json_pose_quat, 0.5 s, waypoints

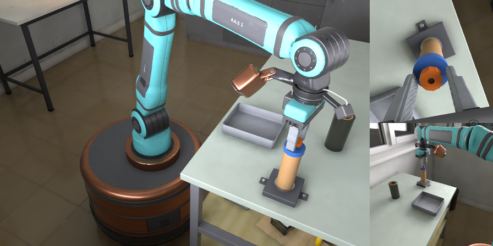R 661 -368 175, 0 0 -100, -32 -95 0, 39. Camera 643 -1002 686, -30 72 -62, 93 38 -1
{"arm": {"position": [0.661, -0.368, 0.175], "rotation": [0.001, -0.987, 0.162, -0.001], "gripper": 0.039}}

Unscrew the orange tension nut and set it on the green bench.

{"arm": {"rotation": [0.001, -0.988, 0.152, 0.000], "gripper": 0.018}}
